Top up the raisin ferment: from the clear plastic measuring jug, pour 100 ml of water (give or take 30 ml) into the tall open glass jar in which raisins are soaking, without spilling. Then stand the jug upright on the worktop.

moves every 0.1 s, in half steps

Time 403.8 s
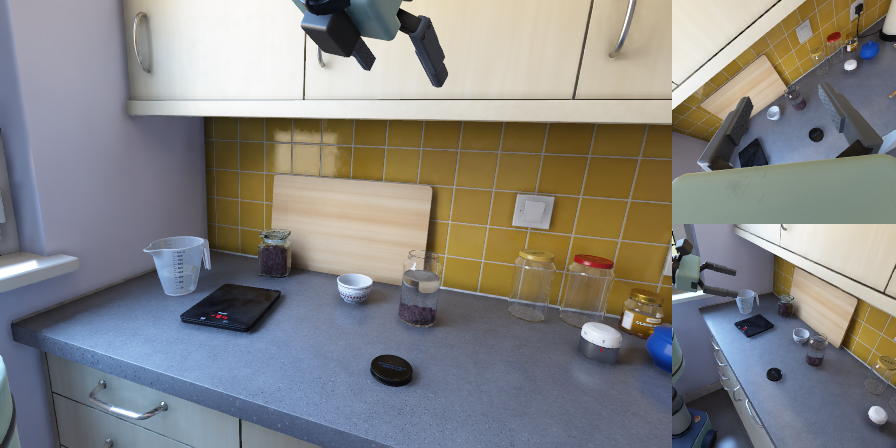C512 R520473342553530579574528439080e406408305

R500500500500500500460
R493502508498496501460
R483506523494492506460
R467512545489482510500
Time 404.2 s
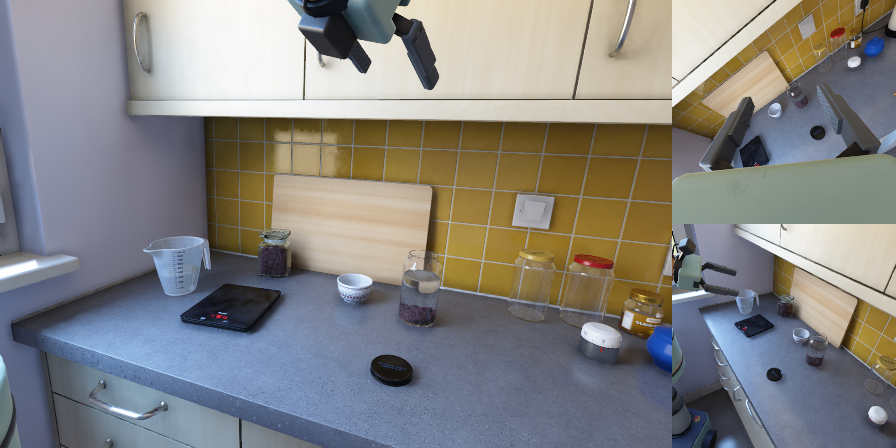C512 R518473345550533580576528441067e406408304

R453518565485474515460
R437530587482462517468
R424540605480452517500
R416550615481446515500
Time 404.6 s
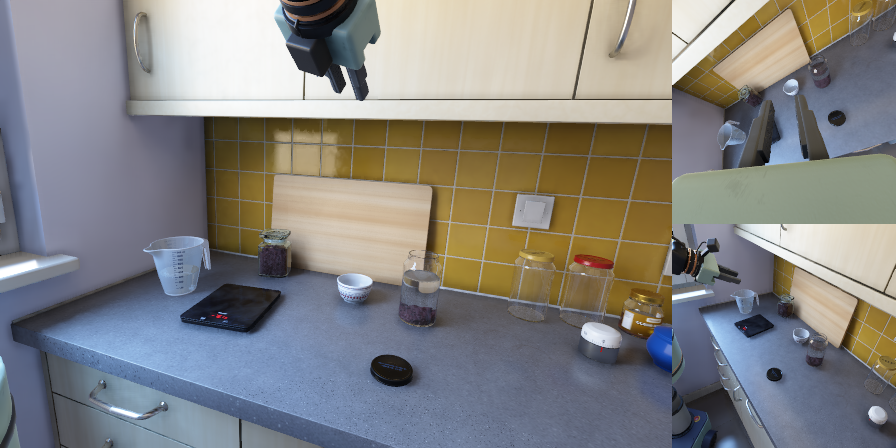C512 R506479361525546585586530458022e407408308

R410554617484444513500
R410558617489444508500
R411560615491444505500
R415562613496446500500
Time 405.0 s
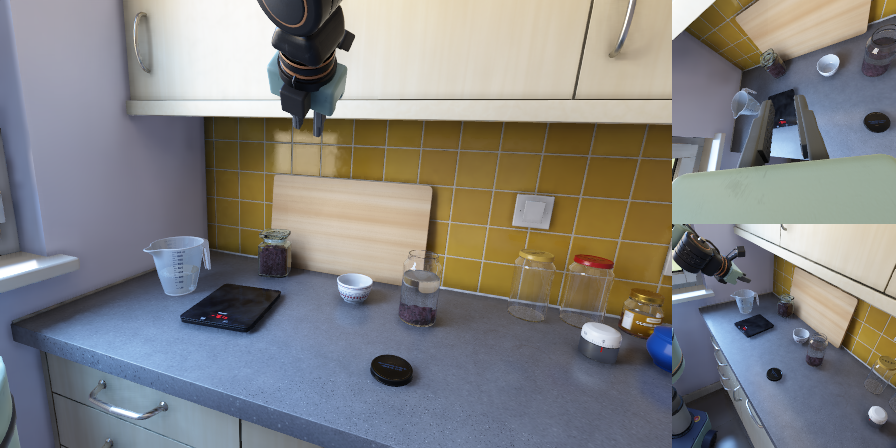C512 R490490383492553584594532488022e412411320

R417564612499448498500
R417564609502450495500
R419566608504450491500
R420568606505452488500
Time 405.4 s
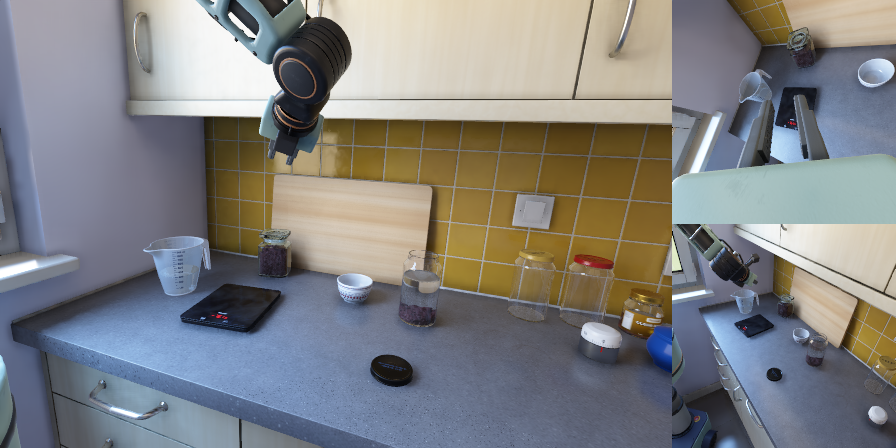C512 R474503404467554578594529520022e417418335

R420572606507452487500
R424574604509452484500
R425574603510452481500
R424576601511454478500
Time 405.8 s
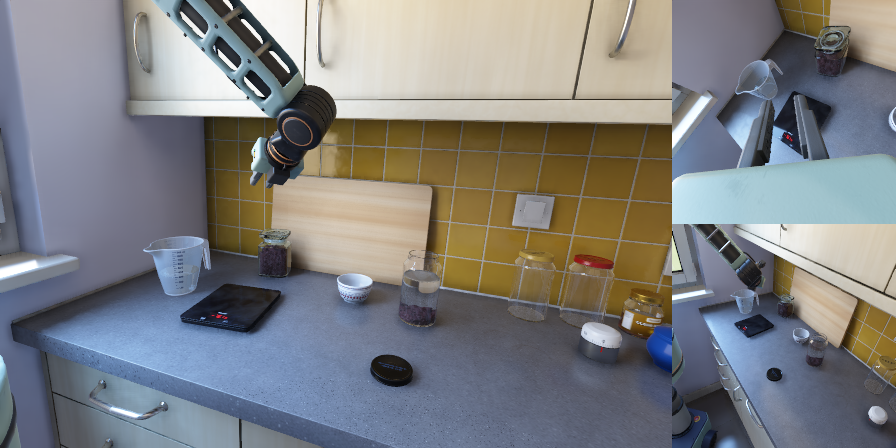C512 R460517424450554568585517549022e421427350

R425578598512454476500
R426580596510454472500e489562578
R431582593510452468500e482564577
R434580585509452466500
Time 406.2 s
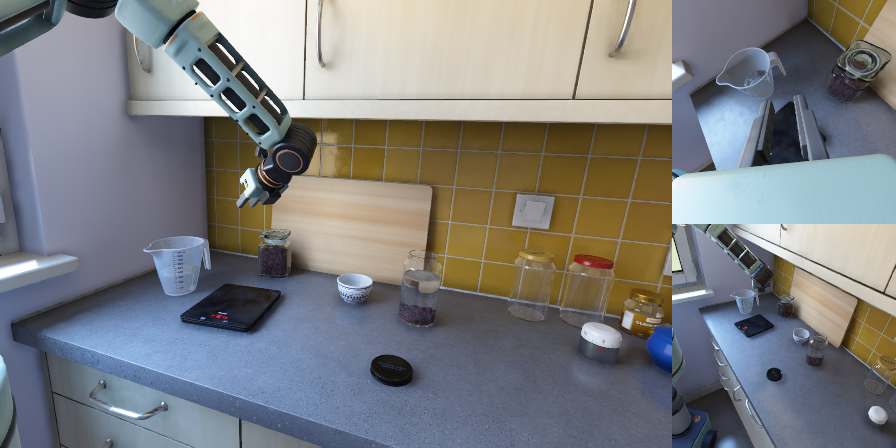C512 R447532442442560554567499574022e419439364

R439576573510454463500
R446572560506462469500
R445570550504474478500
R449564540502488487500
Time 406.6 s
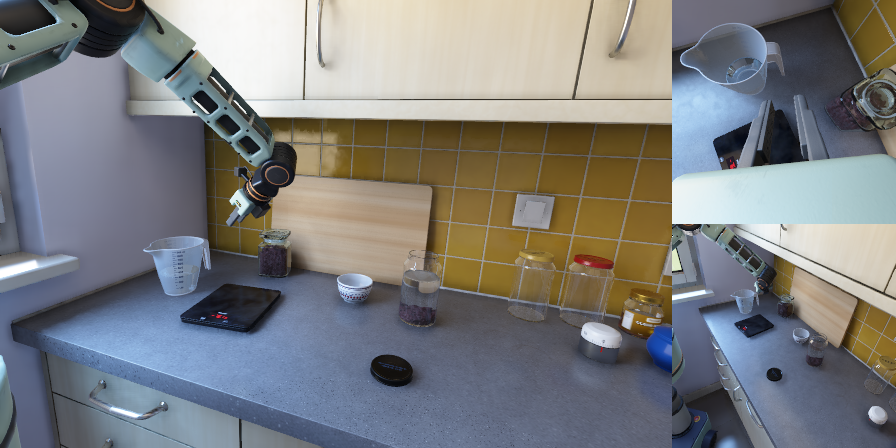C512 R436546453442569543547485587022e415448375

R454556533
R463544529
R471534522
R484520513
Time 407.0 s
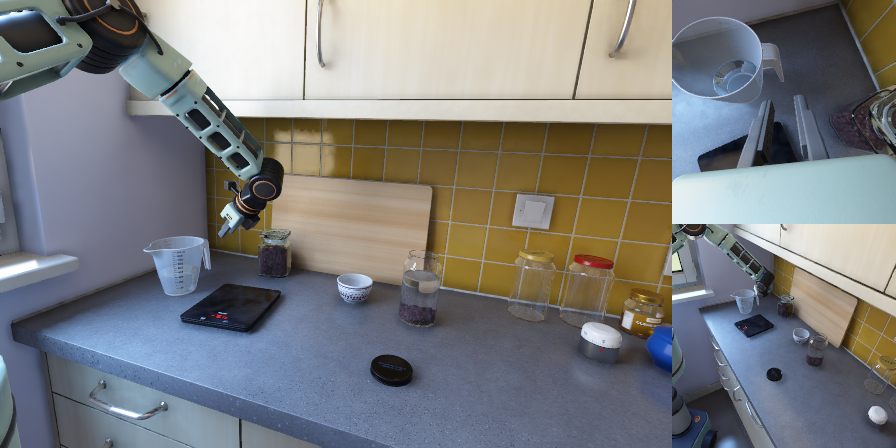C512 R430554458443570543547484587022e412453379

R493508504500500500500
hold
hold
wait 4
R504498498
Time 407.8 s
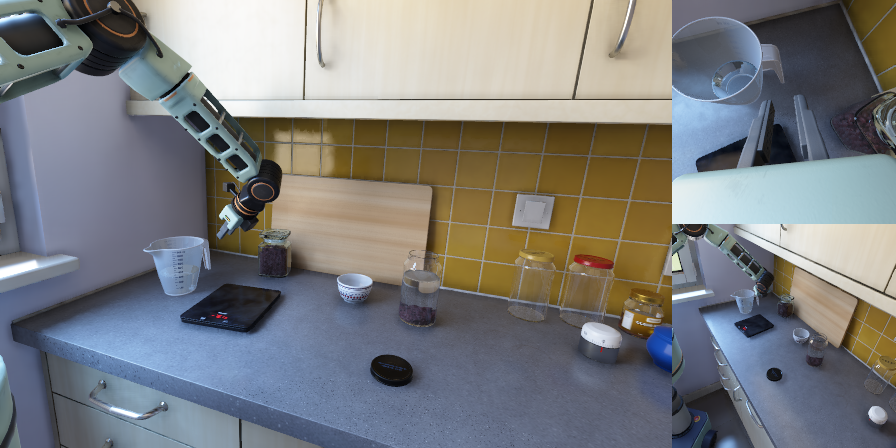C512 R429555459443570543546484587022e412454380

hold
hold
hold
R497500499
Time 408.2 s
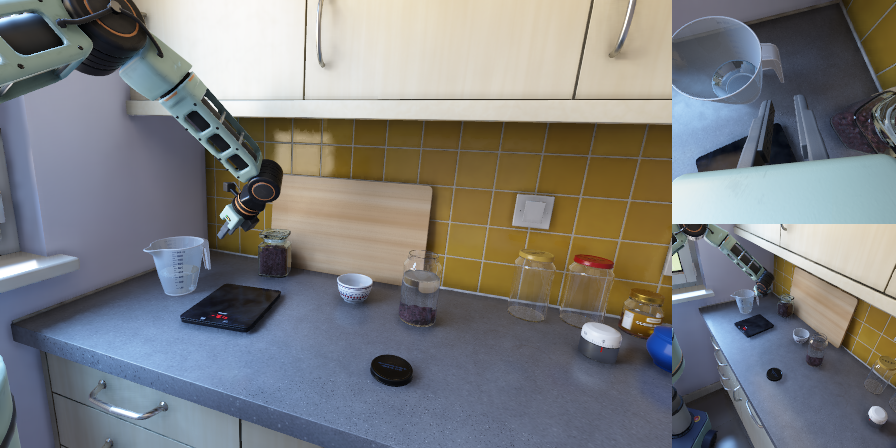C512 R429555459443570543546484587022e412454380

R492506502
R484516508
R474530516
R466540520
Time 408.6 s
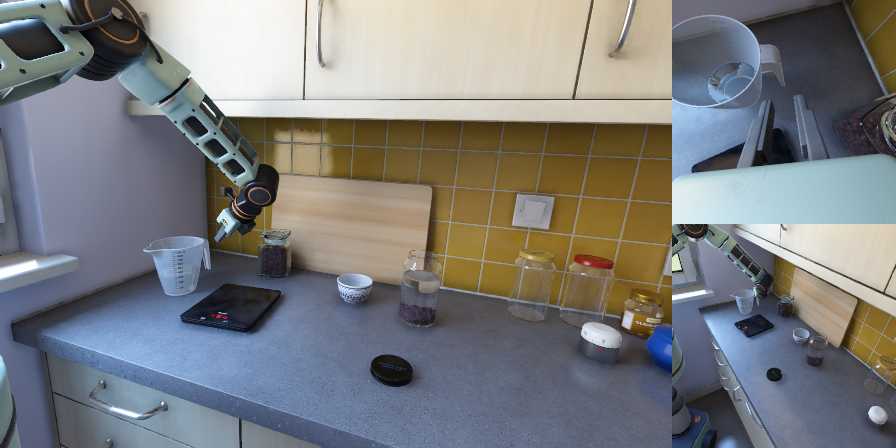C512 R426558461443570543546484587022e411456381

R460546523
R458546524
R463542524
R466538520500498500500
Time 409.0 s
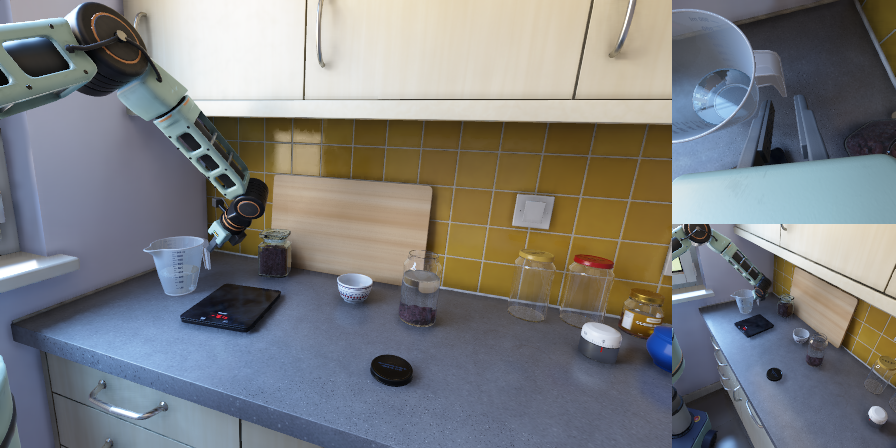C512 R419567465443570543546484587022e409461385

R471530518
R476524515
R483518511
R488514507
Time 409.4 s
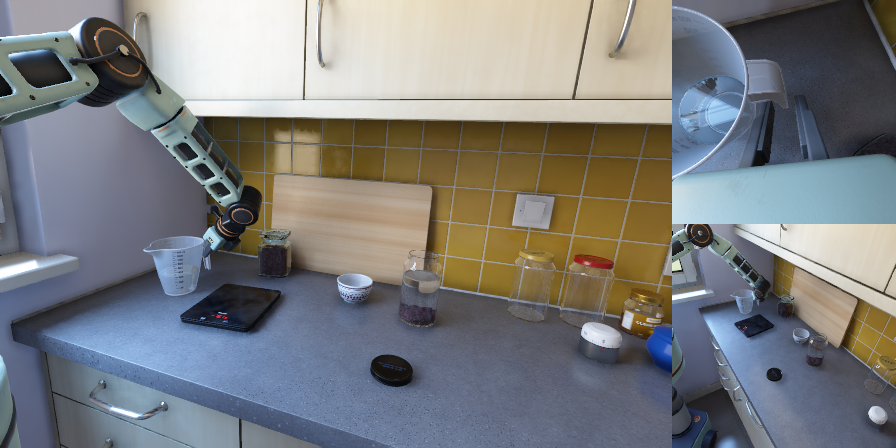C512 R415571468442570542546484588022e407465387

R493508504
hold
hold
R500498500500500500478
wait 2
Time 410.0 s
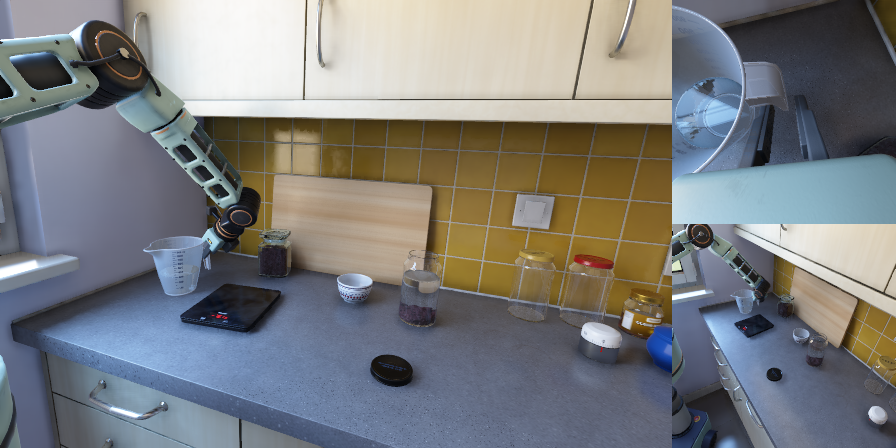C512 R414572469442570542546484588022e407466387

hold
hold
hold
hold
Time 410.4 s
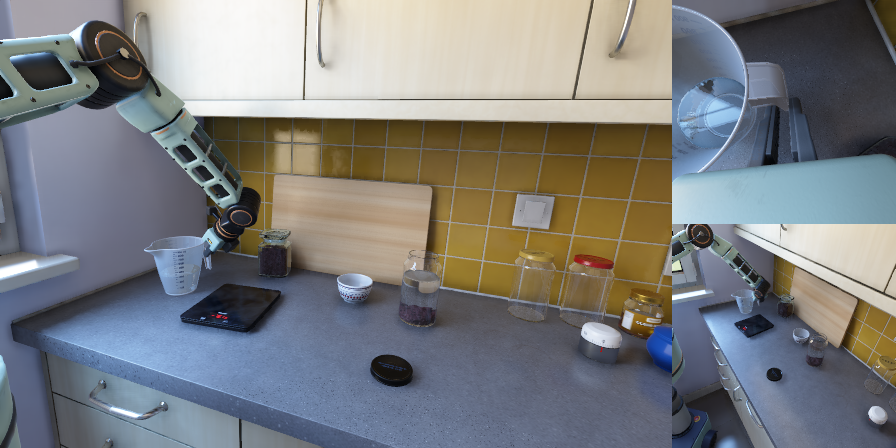C512 R414572469442570542546485588010e407466387

hold
hold
hold
hold
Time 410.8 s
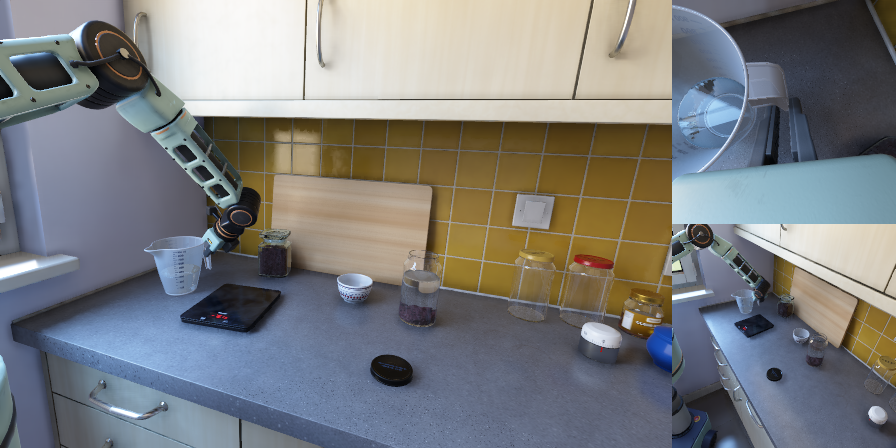C512 R414572469442570542546485588010e407466387

hold
R499498498
hold
hold
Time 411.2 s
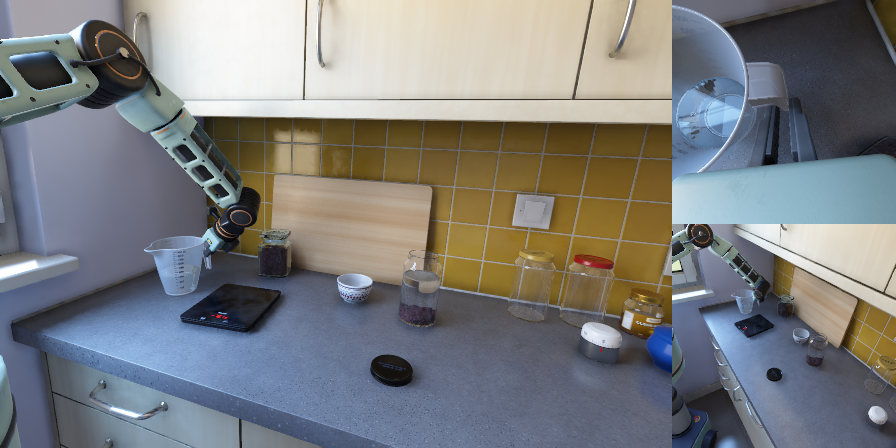C512 R414572468442570542546484588010e407466387

R497484499
R499466498
R504438498500502500500
R511422492498504501500
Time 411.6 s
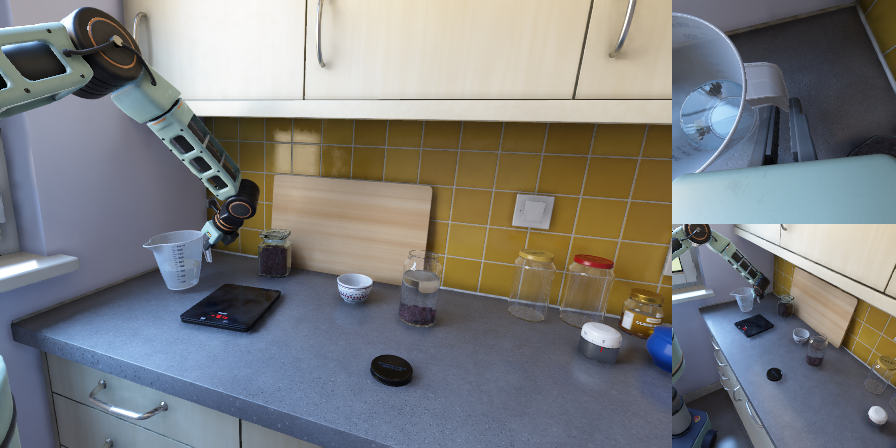C512 R414565468443570543546483587010e406462386

R535414477498512501500
R560424459501520502500
R584444444501526502500
R596466438501530502500
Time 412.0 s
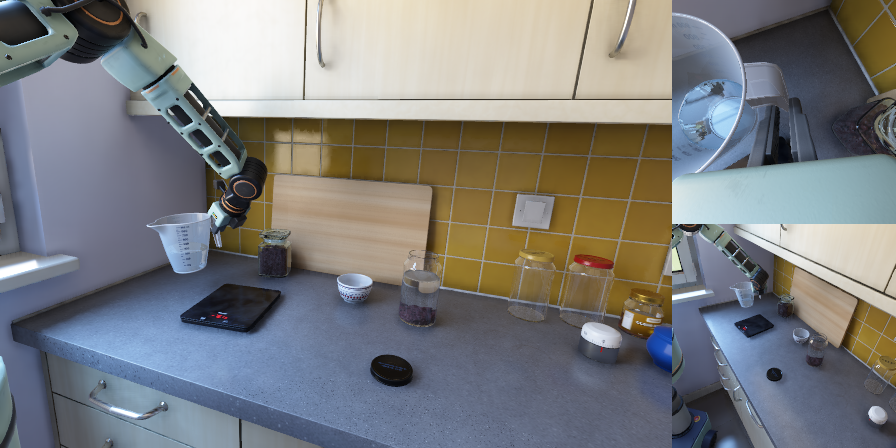C512 R426553461449570551557483580010e407450378

R601480435498532501500
R601482433498534501500
R602480432500534500500
R601482431501532502500
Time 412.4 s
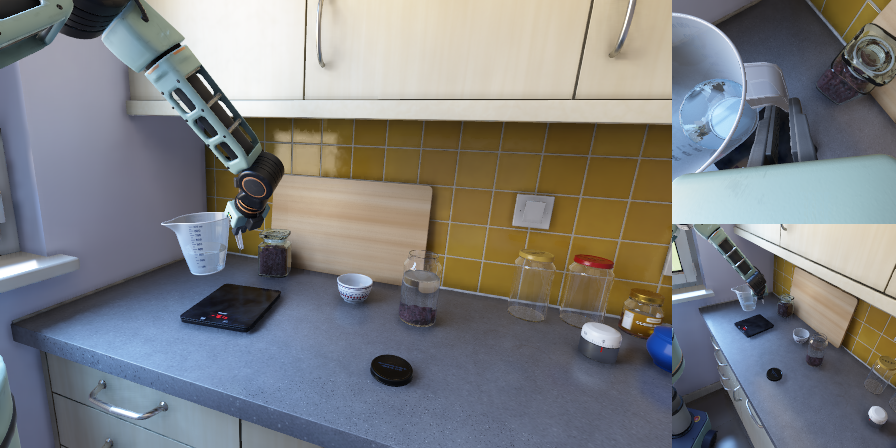C512 R444550449462569561573482566010e412443371

R604482432499532503500e527480474
R603484434499532503500
R603482434499534503500
R604482432500534500500
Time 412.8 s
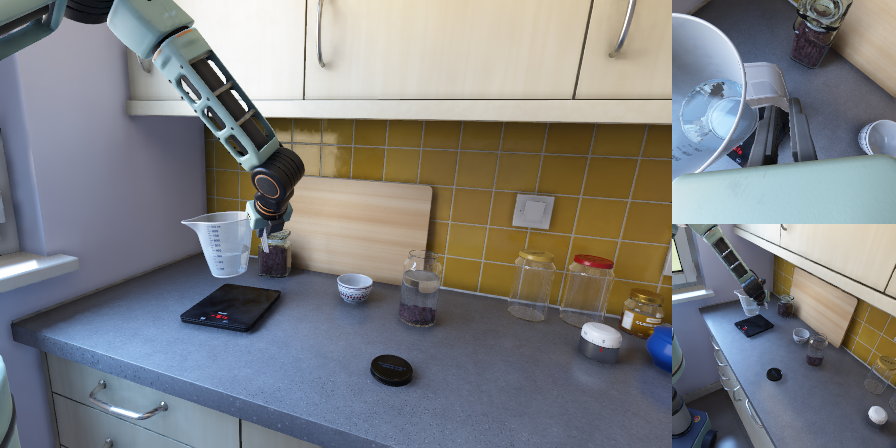C512 R464547436475569568585483549010e417440366

R606482431500534500500
R603482430500532500500
R601482431501532502500
R601482431501532502500
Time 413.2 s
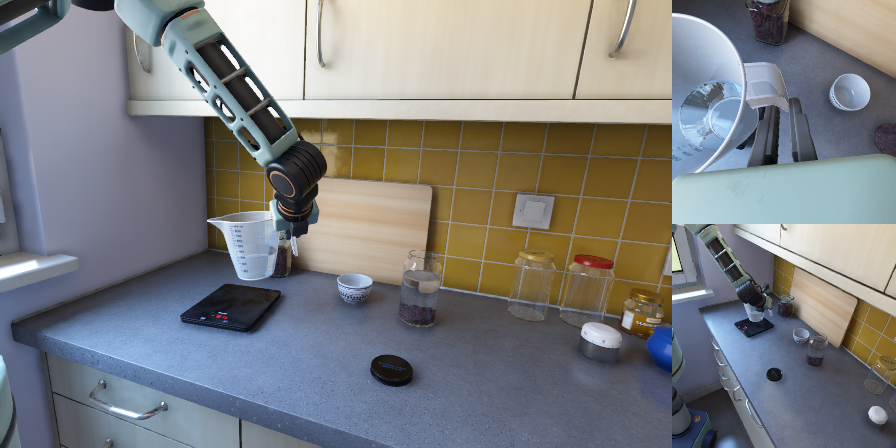C512 R483544423491569572594482530010e423437361

R603482430501534502500
R605482429501534502500
R605482429501534502500
R606484431501534502500
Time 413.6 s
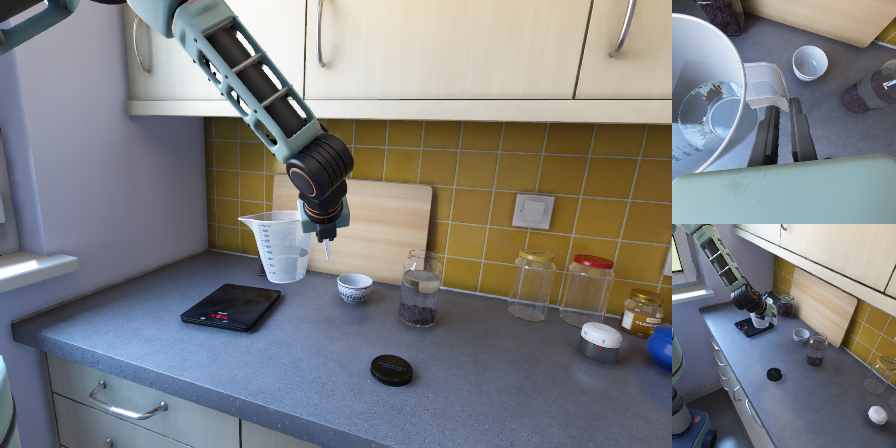C512 R503541410507568573598482508010e429436357

R607486432500534500500
R609488436500536500500
R612490439502538499500
R614494442502540499500
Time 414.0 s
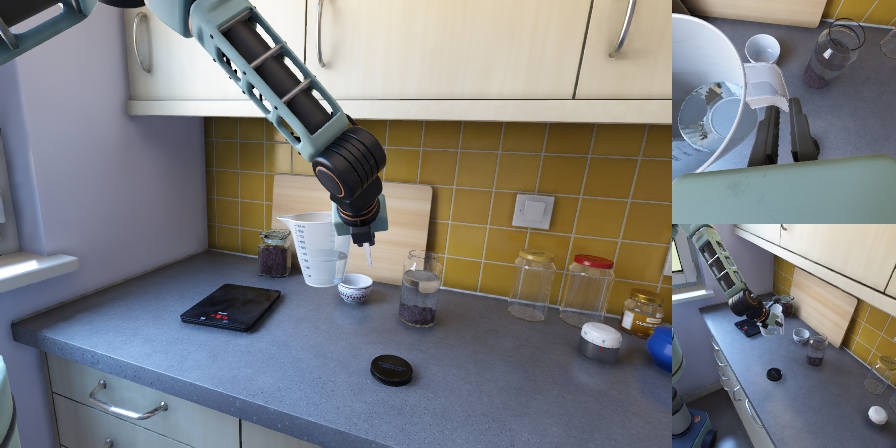C512 R523540398524568569597481485010e435438355

R617498443499540498500
R617498447499540498500
R619500451498542496500
R621502454498544496500
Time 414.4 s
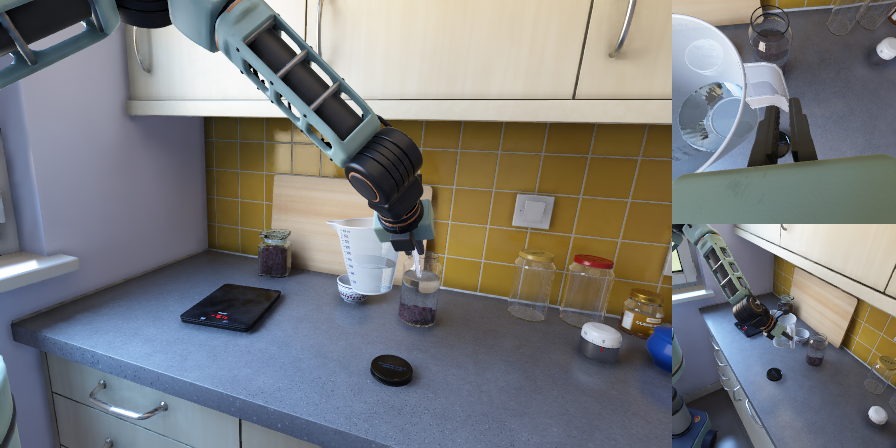C512 R543540390540568561591479464010e442443355

R618506458498544496500
R617506461498542496500
R615508462498542496500
R615506464500542496500
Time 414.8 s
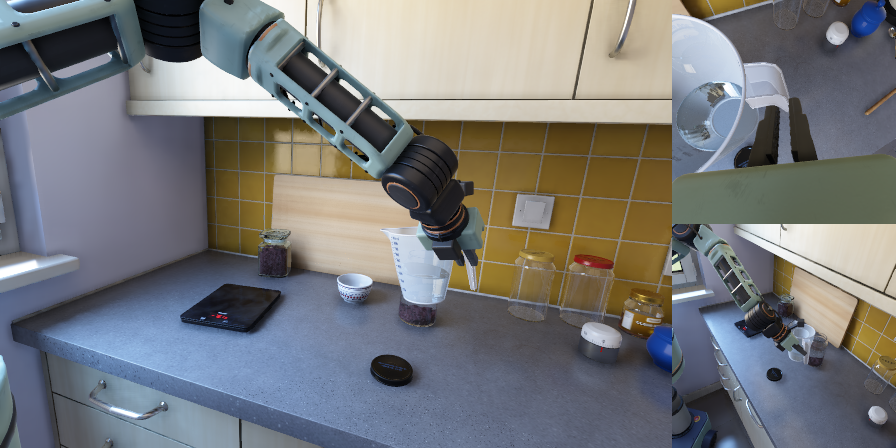C512 R568542381559568544575475438010e449452357

R608506465500540496500
R599504468500538496500
R584504471498532496500
R568502478498526496500
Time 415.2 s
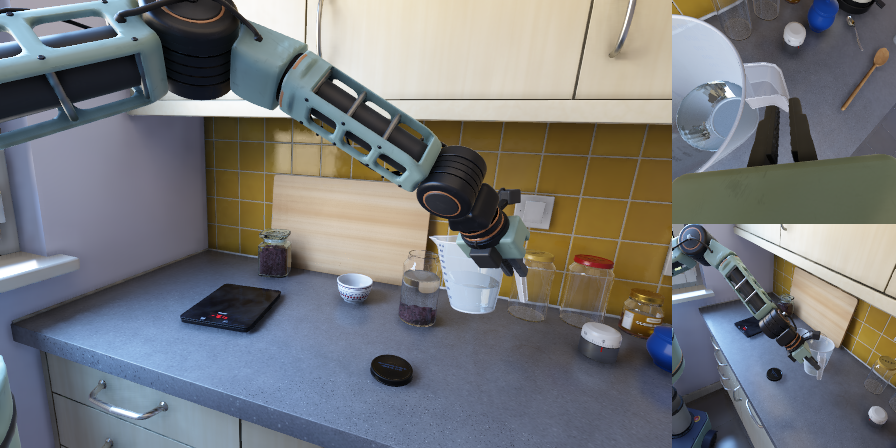C512 R584543375569566530559473424010e457463358

R548500484499518498500
R533498489501512497500
R518498495502506499500
hold
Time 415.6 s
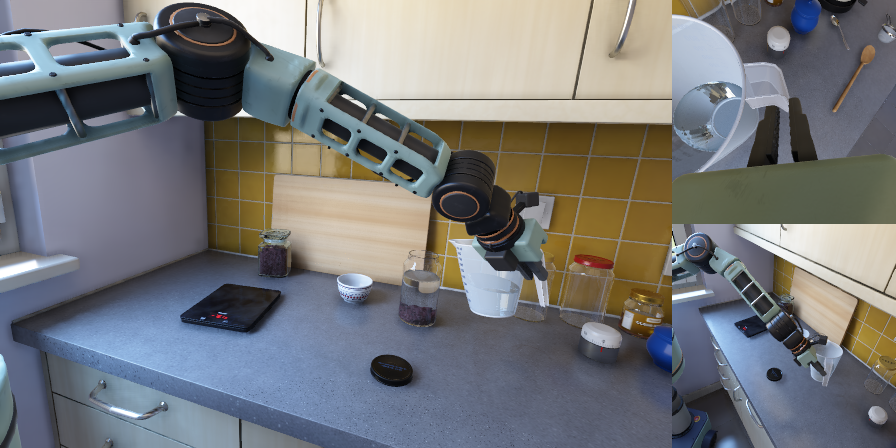C512 R592544372572566522551471419010e460469359

hold
R496498502503500501500
R496498505
R496496502
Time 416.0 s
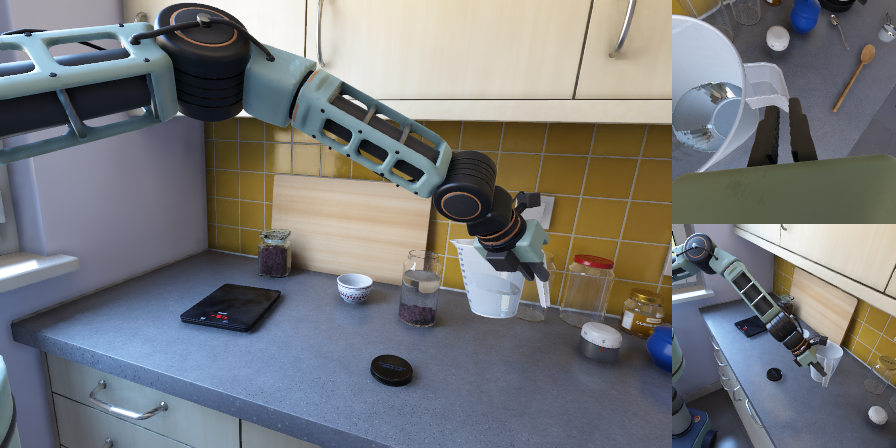C512 R592544373572566522551471419010e460470359

R489490506499502498500
R482484509493506495500
R470476516484510491500
R461470521477512487500
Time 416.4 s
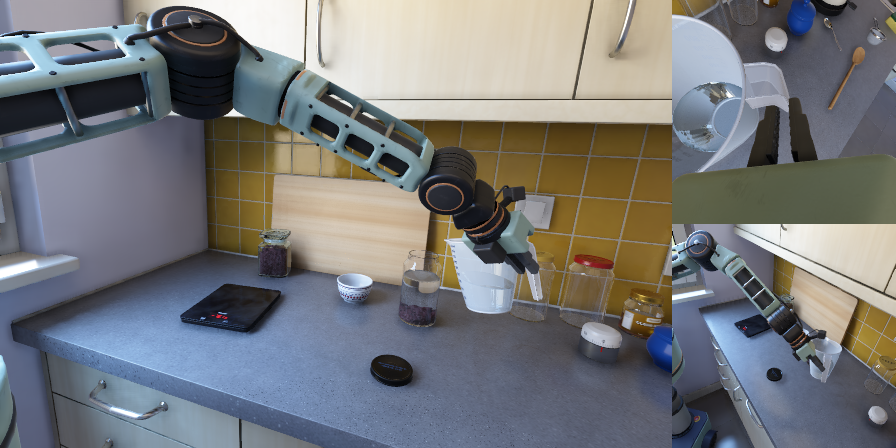C512 R588541375575564514547463419010e456469363

R453464522475514486500
R451460523474516484500
R454460524471516484500
R458462522471516484500
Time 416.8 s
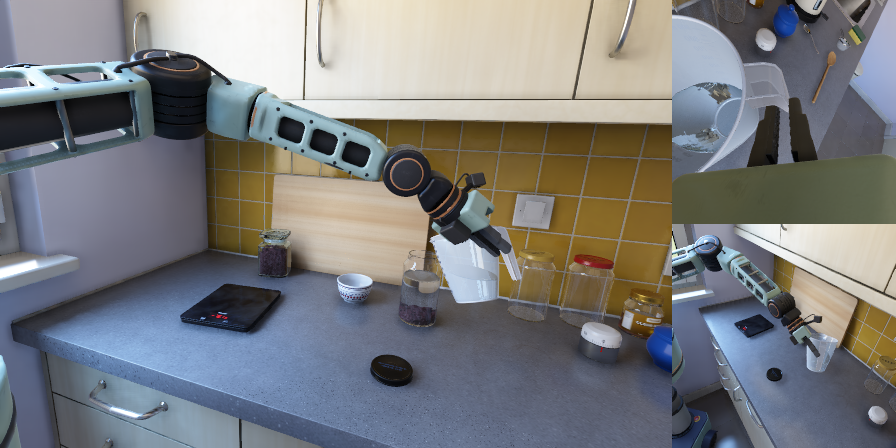C512 R580535379582557496535445424010e440476379

R464464517472514485500
R467466511476514488500
R474470507478512489500
R479474507482510491500
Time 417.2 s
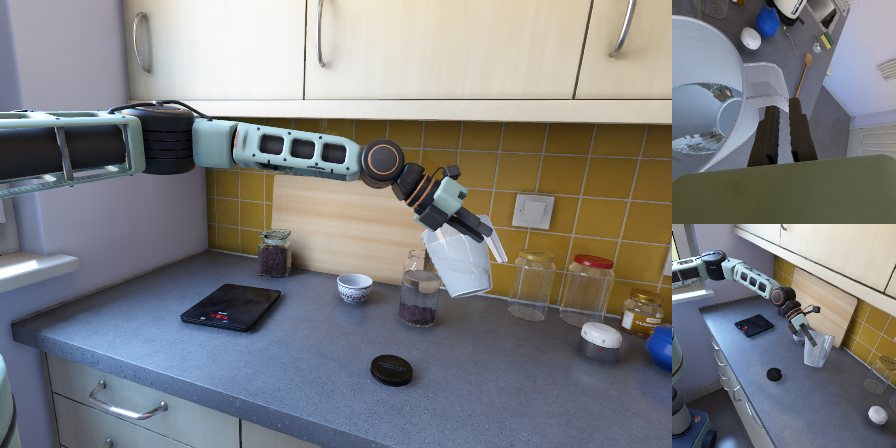C512 R574529381585549480524431432010e429493389

R484480504485508492500
R487484505487506493500
R492486502490504494500
R495486503492502497500
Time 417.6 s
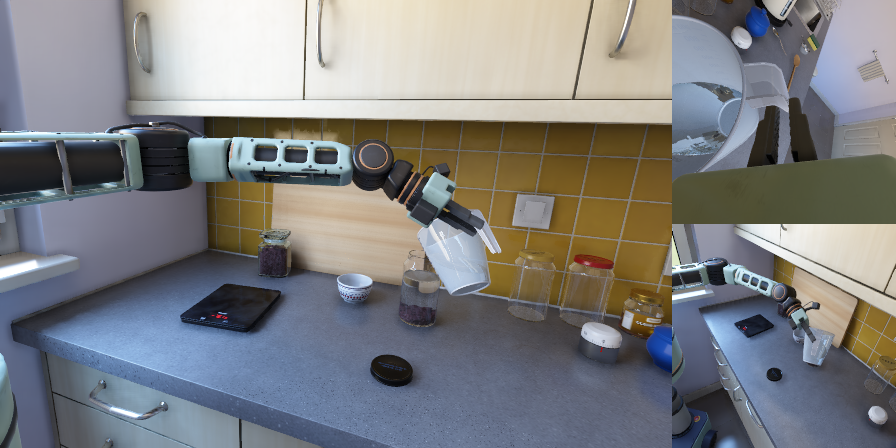C512 R572526383586544473519424438010e426501391

R498486501494502497500
R498484505494500497500
R497486506494500497500
R497486504494500497500
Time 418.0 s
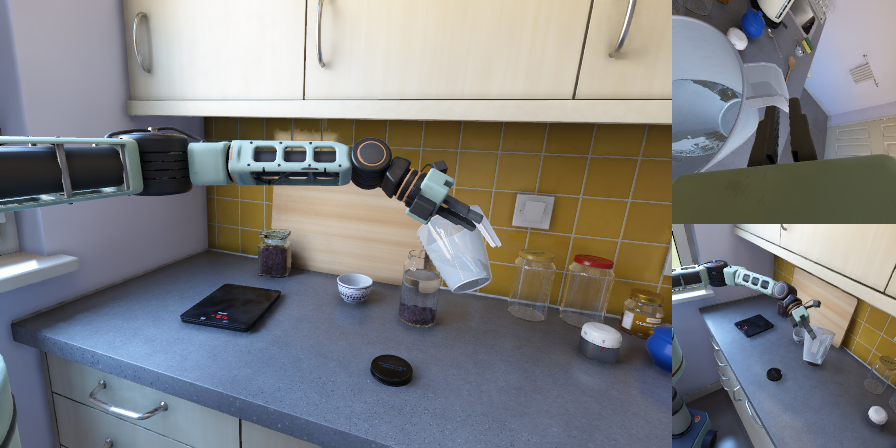C512 R571524383586541471518421441010e425503391

R497486504494500497500
R497486506492500497500
R498486505492500497500
R498486505494500497500
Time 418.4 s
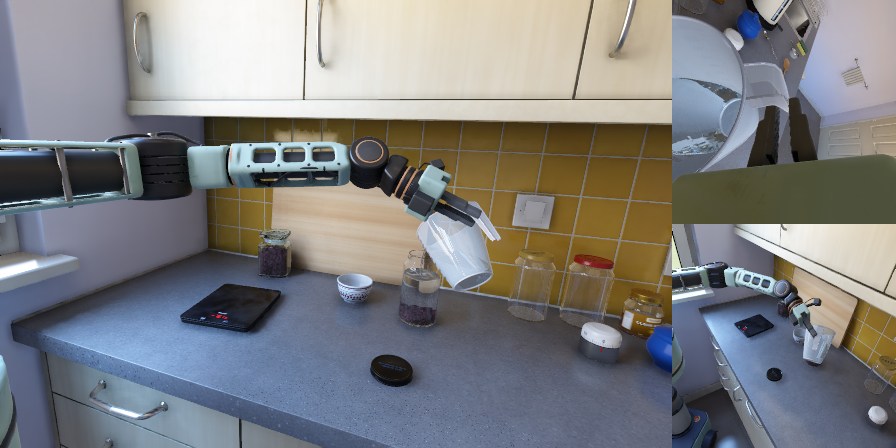C512 R571522384587538468516418446010e425505391

R497486506494500497500
R497486506494500497500
R497486506494500497500
R497488504495500498500
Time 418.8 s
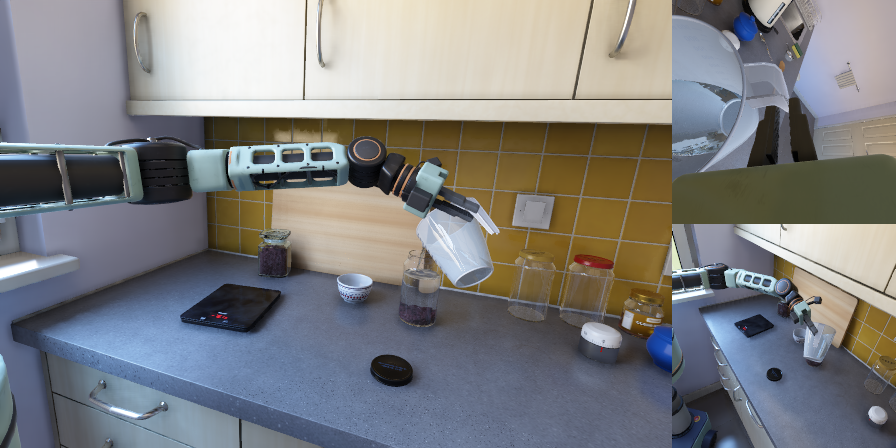C512 R571520386588535467515415450010e425507392

R497492504496500497500
R498494501
R500496500499500498500
hold
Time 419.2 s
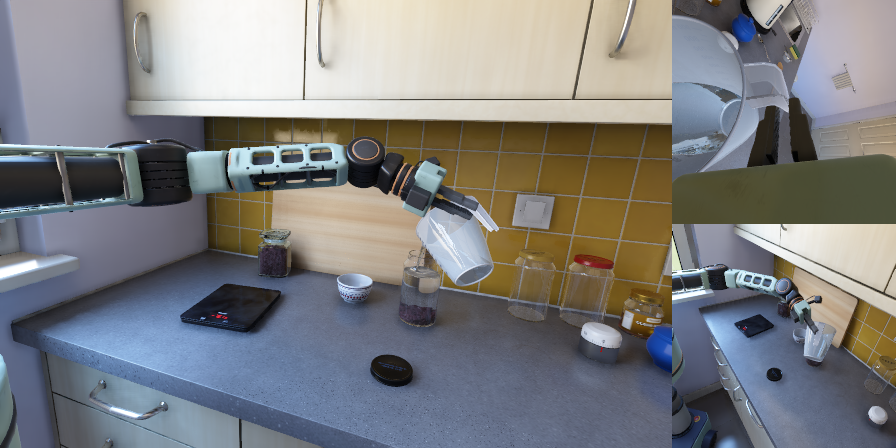C512 R571519386588534466514414451010e425508392

hold
hold
hold
R501512493509500504500
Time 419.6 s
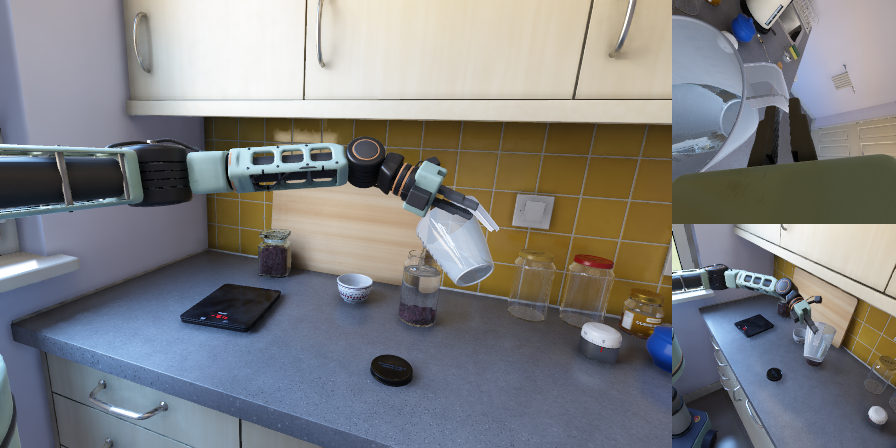C512 R571519386588534466514414451010e425509392

R505528484520500508500
R508542476531500511500
R510548472536500513500
R507548471539500513500
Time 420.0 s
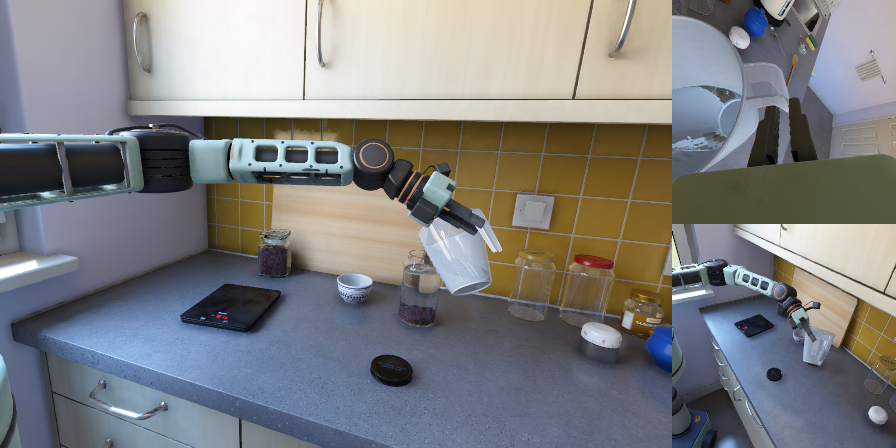C512 R572527382585546474520426436010e426502391

R508548473539500513500
R516548474539500513500
R523554474539500513500
R536564474541500513500
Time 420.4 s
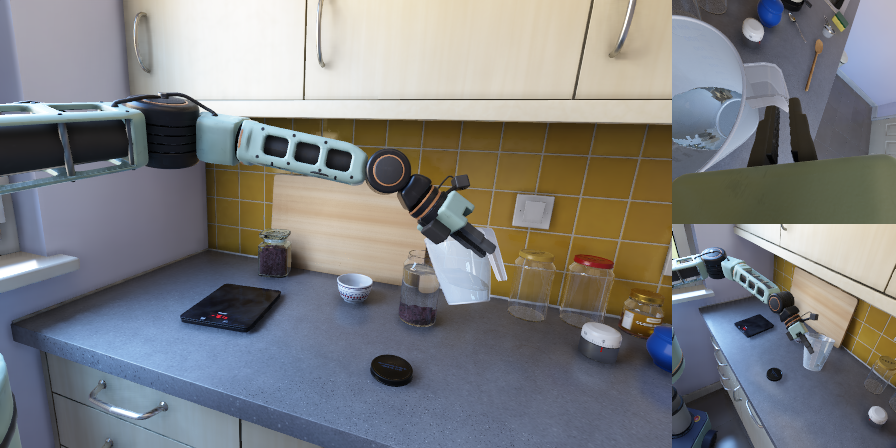C512 R575538377581557487525446420010e432489387

R546574471541500514500
R551578473540498515500
R551578477539498513500
R547572482538498512500
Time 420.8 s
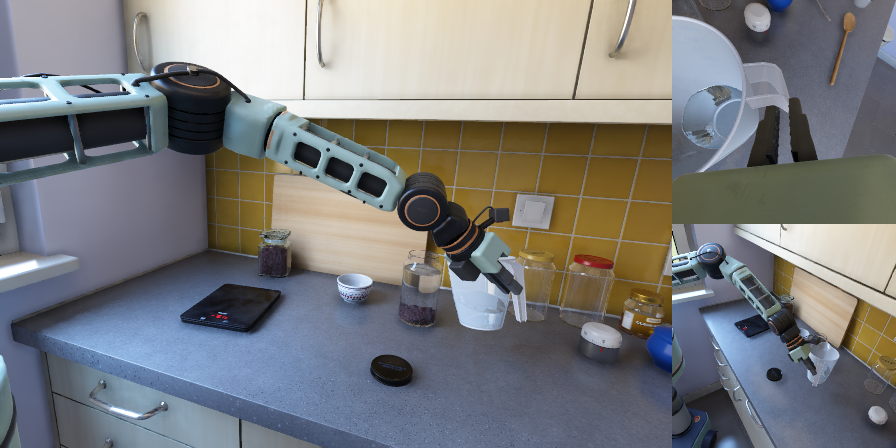C512 R585553372576565502528470409010e448481375

R544568481535500511500
R535564484528500510500
R527562486520498508500
R518556491514498504500
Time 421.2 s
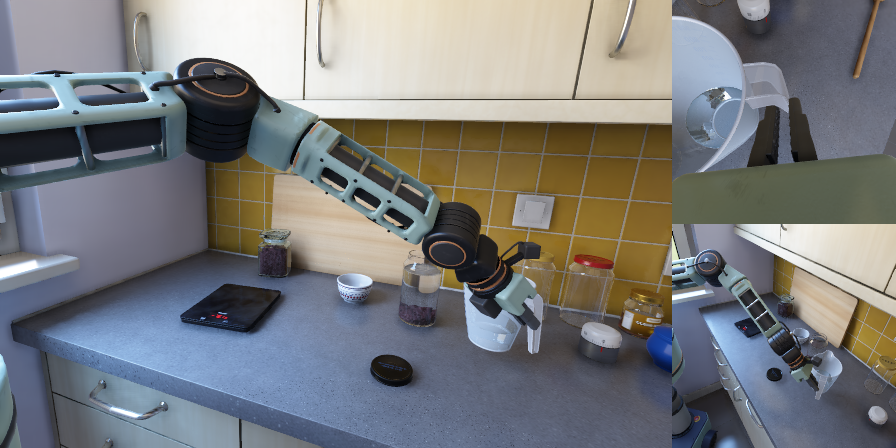C512 R591565369572568513530487406010e461483364

R510546493
R503536496
R498524501503500501500
R498512501
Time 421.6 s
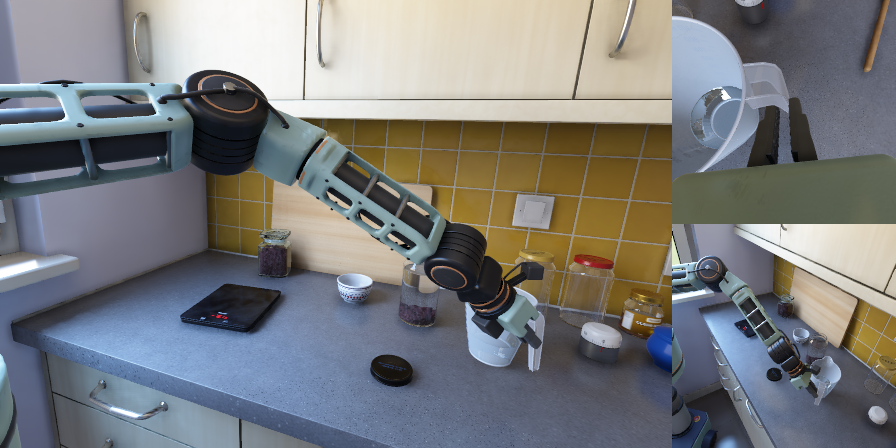C512 R592572369572568514530489405010e464487362

hold
hold
hold
hold
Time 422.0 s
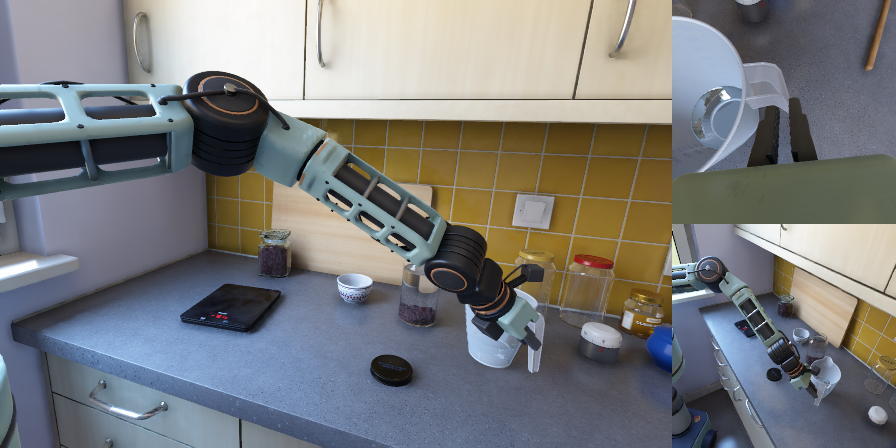C512 R592572369572568515530489405010e465488362

R500498500500500500512
hold
hold
hold
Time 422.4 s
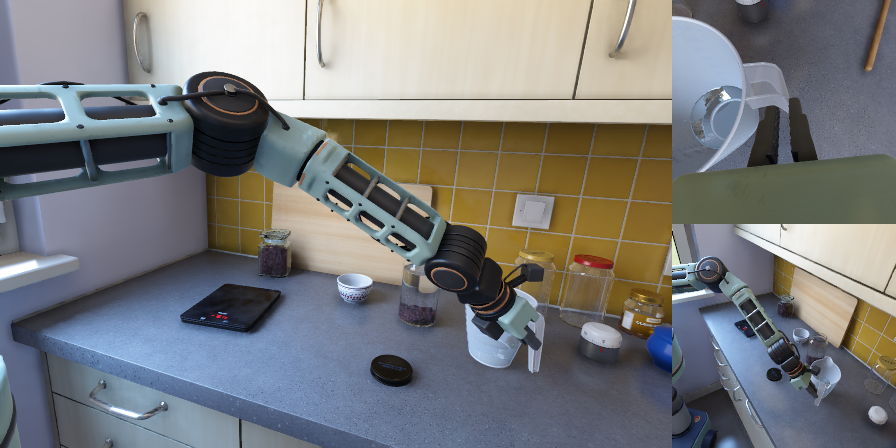C512 R592572369572568514530489405015e465488362

hold
hold
R496498497
R488490495
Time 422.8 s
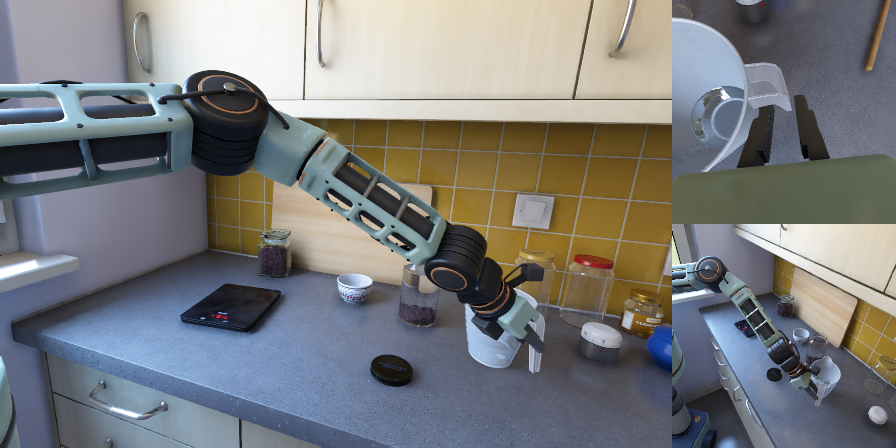C512 R592572369572568515530489405023e464487362

R475478495
R457460487
R442446481
R431438476
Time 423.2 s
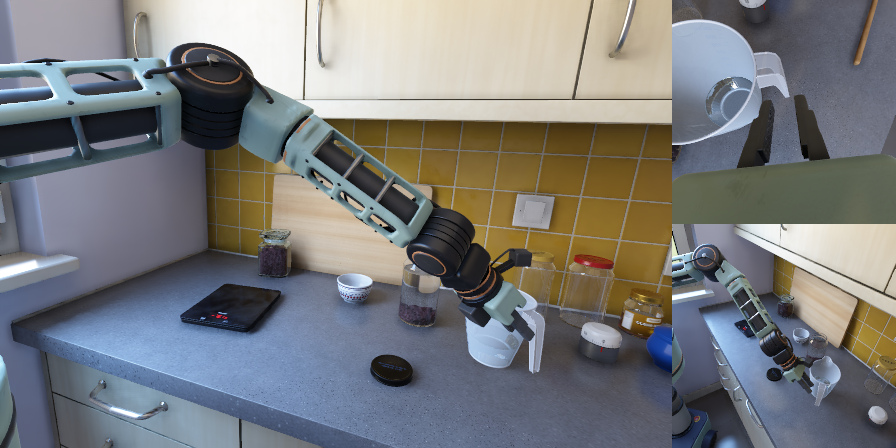C512 R583564367572568515530489405023e459479365

R424436477
R424432477
R426430480500500500540e434426512
R434430483500500500540e439432505
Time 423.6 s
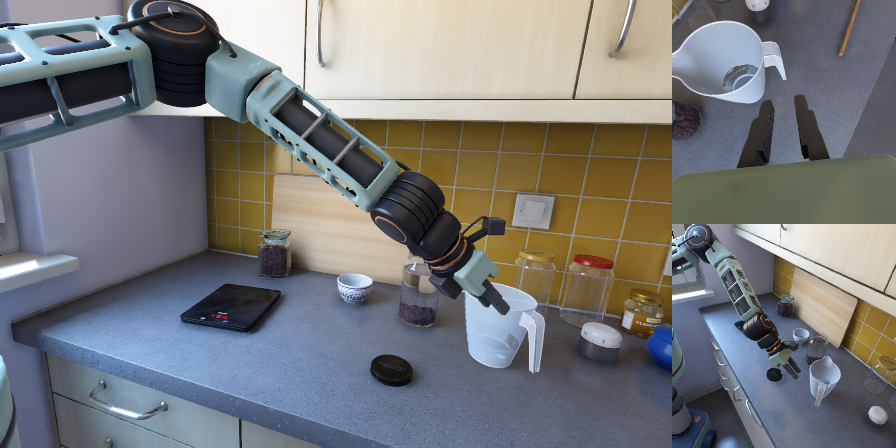C512 R570551363572568515530489405023e447465368

R445438486501500502540e447438498
R456450489499500503540
R469462492498500501540
R482480496500500500540
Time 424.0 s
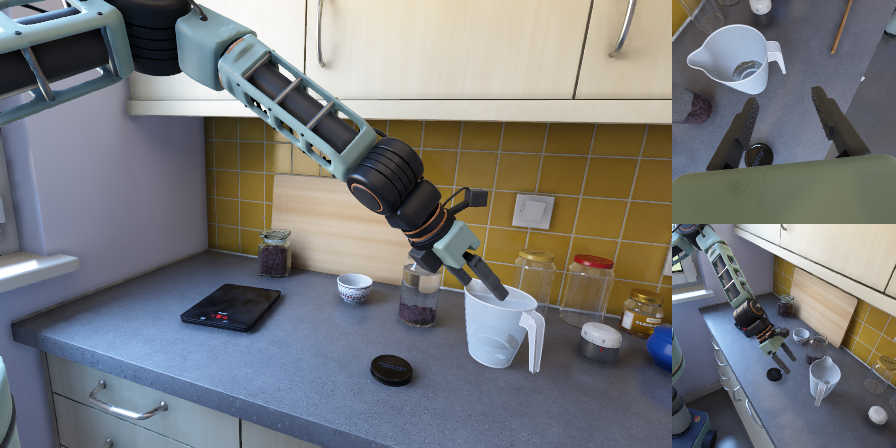C512 R562543361572568515530489405063e439455368

R492492497500500500518
hold
hold
hold
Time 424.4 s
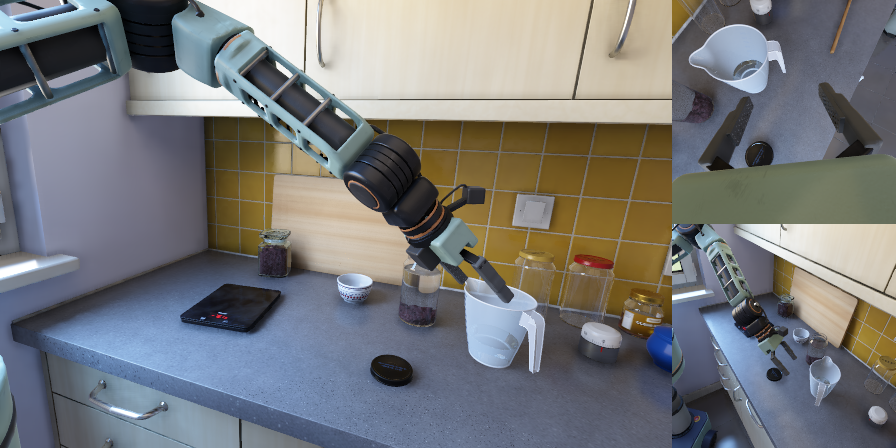C512 R561542361571568515530489405080e438454368

hold
hold
hold
hold
